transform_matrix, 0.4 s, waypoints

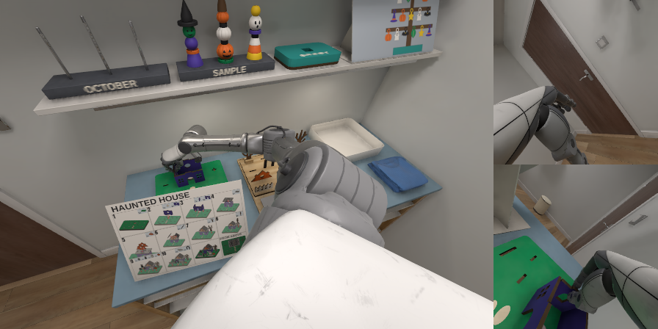R 693 -386 903, 25 -5 -97, 62 77 12, 0, tips 17 43 133, 18 58 135, 7 49 68, -11 46 60. L 520 354 1042, 46 0 -89, -89 0 -46, 104, tips 9 10 133, 25 -112 135, 6 -113 135, -11 -113 131. Base. Head -58 47. Camera 96 -68 1570, 36 -58 -73, -85 -53 0
right matrix: -0.739 0.624 0.253 0.693 0.634 0.771 -0.049 -0.386 -0.225 0.124 -0.966 0.903; gripper: 0.000; thumb: 0.017 0.043 0.133; index: 0.018 0.058 0.135; middle: 0.007 0.049 0.068; ring: -0.011 0.046 0.060
left matrix: -0.004 -0.886 0.464 0.520 -1.000 0.005 0.000 0.354 -0.002 -0.464 -0.886 1.042; gripper: 0.104; thumb: 0.009 0.010 0.133; index: 0.025 -0.112 0.135; middle: 0.006 -0.113 0.135; ring: -0.011 -0.113 0.131
base: 0.000 0.000 0.000
head: -1.014 0.821

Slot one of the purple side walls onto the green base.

right matrix: -0.740 0.624 0.252 0.692 0.634 0.772 -0.048 -0.387 -0.224 0.125 -0.966 0.900; thumb: 0.019 0.072 0.119; index: 0.024 0.028 0.118; middle: 0.007 0.049 0.067; ring: -0.011 0.045 0.061
left matrix: -0.004 -0.886 0.464 0.520 -1.000 0.005 0.001 0.354 -0.003 -0.464 -0.886 1.042
